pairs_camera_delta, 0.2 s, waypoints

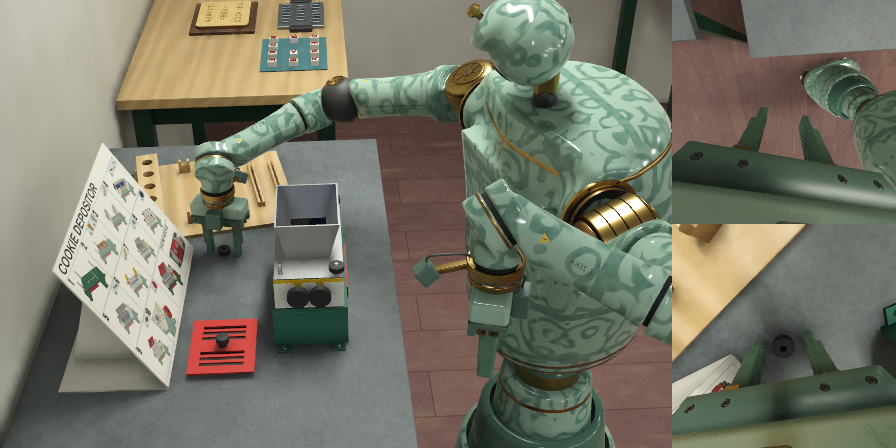R -234 53 1929, 3 83 55, 97 11 -21, 50. L 195 167 1174, 3 83 55, 25 -54 80, 42. Base. Camera 1125, -2 -83 -56

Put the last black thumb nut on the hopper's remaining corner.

R: position x=+0 y=+0 z=+0 rotation rx=+0.0 ry=-0.1 rz=+0.0 grip=-34 | L: position x=+0 y=+0 z=+0 | base forward=+0 left=+0 turn_left=+0.0
